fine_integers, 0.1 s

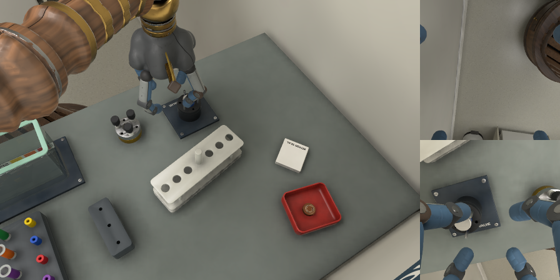R 582 -141 109, 1 0 -100, -90 44 -1, 73, tips 0 -46 179, 46 0 178, 0 46 179, -46 0 179. L 467 357 109, 0 -1 -100, 0 -100 1, 195, tips 0 110 179, 110 0 179, 0 -110 179, -110 0 179. Base. Camera 688 -595 688, -1 50 -86, 100 6 2
58243,-14116,10890,-16556,26671,-96,7278,0,-4642,17889,4590,14,17848,-2,4596,17865,-4647,-10,17911,46729,35698,10939,31359,0,-5,19540,0,10975,17883,10985,0,17878,-1,-10982,17879,-10983,0,17879,0,0,0

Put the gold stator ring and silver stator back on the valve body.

54167,-16081,10941,-16544,26718,-51,7291,0,-4648,17883,4610,15,17842,-3,4615,17858,-4635,-11,17919,46749,35683,10940,31375,1,15,19540,0,10976,17883,10985,0,17878,-1,-10982,17880,-10983,0,17879,-5,6,1
